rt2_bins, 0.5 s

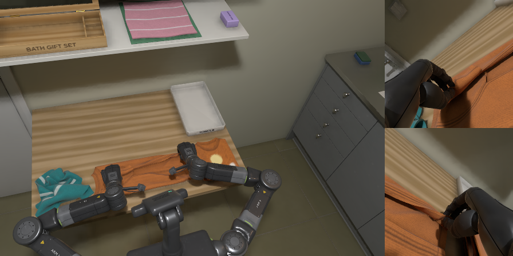R 611 -188 29, 42 -1 -91, 91 -1 42, 0, tips 15 44 122, 19 58 125, 3 55 124, -13 51 122, -28 54 109. L 561 125 47, 41 0 -91, -91 1 -41, 0, tips 16 -46 121, 21 -59 125, 4 -55 124, -13 -52 122, -27 -54 109. Base. Camera -161 124 1244, 58 -26 -77, -31 -95 9

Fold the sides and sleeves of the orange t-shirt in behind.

0 123 128 126 128 125 128 255 128 128 128 128 128 128 128 128 128 128 128 128 128 128 128 127 128 122 128 121 128 255 128 128 128 128 128 128 128 128 128 128 128 128 128 128 128 128 128 128
